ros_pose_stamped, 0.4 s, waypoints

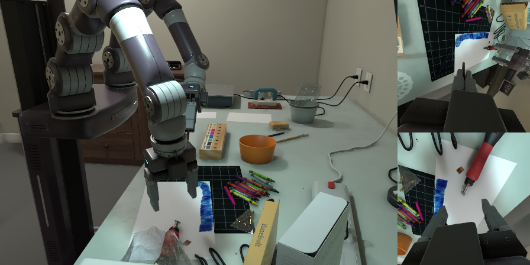R 402 -443 78, 0 16 -99, -83 -55 -9, 76. L 390 -152 138, -1 -71 -71, 0 -71 71, 7. Base. Camera 539 -1031 442, -13 93 -34, 99 13 -1
right_pose: {position: {x: 0.4018, y: -0.4425, z: 0.0785}, orientation: {x: -0.880, y: 0.468, z: 0.039, w: 0.072}}
right_gripper: {position: 0.0758}
left_pose: {position: {x: 0.3900, y: -0.1521, z: 0.1378}, orientation: {x: 0.924, y: -0.002, z: -0.003, w: 0.382}}
left_gripper: {position: 0.0066}
base: {forward: 0.0000, left: 0.0000, turn_left: 0.000}

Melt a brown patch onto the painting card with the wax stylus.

right_pose: {position: {x: 0.4052, y: -0.4930, z: 0.0803}, orientation: {x: -0.763, y: 0.646, z: 0.015, w: 0.018}}
left_pose: {position: {x: 0.4034, y: -0.2860, z: 0.1410}, orientation: {x: 0.923, y: -0.002, z: -0.003, w: 0.385}}
left_gripper: {position: 0.0041}
base: {forward: -0.0001, left: 0.0001, turn_left: 0.000}
